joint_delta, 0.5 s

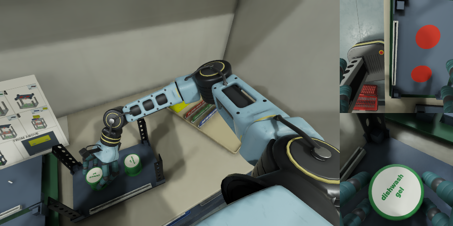R joints 84 34 -108 94 -59 44 -155, 435 5 912, -16 62 -77, 97 25 0, 59, tips 19 -37 131, 19 37 131, -19 37 131, -19 -37 131. L joints 99 101 -89 124 -81 98 14, 333 399 1056, -1 -9 -100, 99 -17 0, 112, tips 19 66 131, 19 -66 131, -19 -66 131, -19 66 131. Torso joints 742. Base. Head -39 46. Camera 116 -49 1443, 54 -44 -72, -63 -78 0

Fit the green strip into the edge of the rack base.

R563538510562493522577501t500500500i500500500m500501500r500499500 L500499500499500500500500 B500500500
